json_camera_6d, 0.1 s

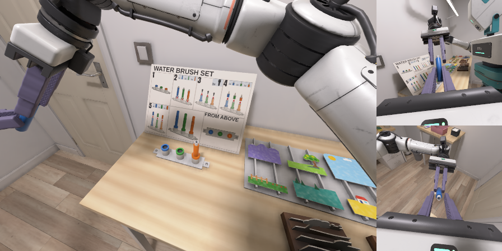R -313 -43 279, -69 63 34, -17 -61 77, 33. L -357 -16 289, 98 -13 12, 17 60 -78, 18. Base. Head -12 38. Camera 1271, 0 -79 -62
{"right": {"position": [-0.313, -0.043, 0.279], "rotation": [-0.700, -0.478, -0.531, -0.172, -0.609, 0.775], "gripper": 0.033}, "left": {"position": [-0.357, -0.016, 0.289], "rotation": [-0.030, -0.787, -0.616, 0.172, 0.603, -0.779], "gripper": 0.018}, "base": [0.000, 0.000, 0.000], "head": [-0.208, 0.663]}

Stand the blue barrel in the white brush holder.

{"right": {"position": [-0.316, -0.040, 0.280], "rotation": [-0.699, -0.477, -0.533, -0.172, -0.612, 0.772], "gripper": 0.014}, "left": {"position": [-0.357, -0.016, 0.289], "rotation": [-0.031, -0.787, -0.617, 0.172, 0.604, -0.779], "gripper": 0.014}, "base": [0.000, 0.000, 0.000], "head": [-0.208, 0.663]}
